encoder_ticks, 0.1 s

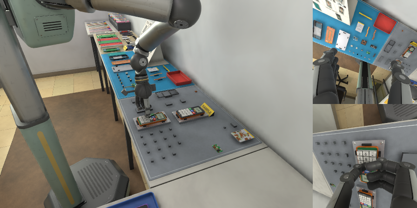R joints 82 47 -126 125 -78 -26 101, 289 -330 50, -11 -32 -94, 32 89 -34, 0, tips 0 0 145, 23 11 108, 0 11 108, -23 11 108. L joints 130 4 -125 74 -72 47 -115, 595 52 430, 0 0 -100, 0 -100 0, 126, tips 0 76 145, 23 -74 147, 0 -74 147, -23 -74 147. Torso joints 881. Base. Camera -113 -866 557, 54 63 -56, 76 -65 0
2976,2581,609,3467,1162,1750,3197,0,0,0,145,23,11,108,0,11,108,-23,11,108,3528,2092,623,2889,1230,2579,738,126,0,76,145,23,-74,147,0,-74,147,-23,-74,147,881,0,0,2048

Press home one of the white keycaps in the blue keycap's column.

2971,2580,609,3462,1166,1747,3194,0,0,0,145,23,11,108,0,11,108,-23,11,108,3527,2093,623,2890,1230,2579,738,126,0,76,145,23,-74,147,0,-74,147,-23,-74,147,881,0,0,2048
